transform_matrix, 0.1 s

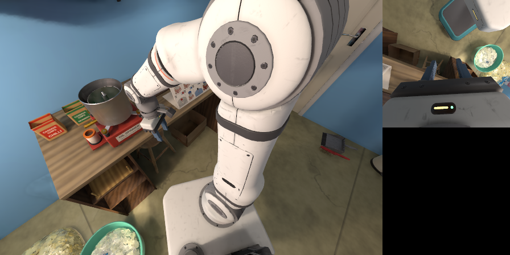R 353 171 202, -8 -14 -99, -86 51 0, 50. Base. Camera -7 133 689, 59 -15 -80, -24 -97 0
matrix: -0.505 -0.859 -0.076 0.353 -0.848 0.511 -0.137 0.171 0.157 -0.005 -0.988 0.202; gripper: 0.050
base: 0.000 0.000 0.000

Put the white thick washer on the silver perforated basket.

matrix: -0.505 -0.859 -0.078 0.354 -0.848 0.511 -0.137 0.169 0.158 -0.003 -0.987 0.202
base: 0.028 -0.002 -0.055
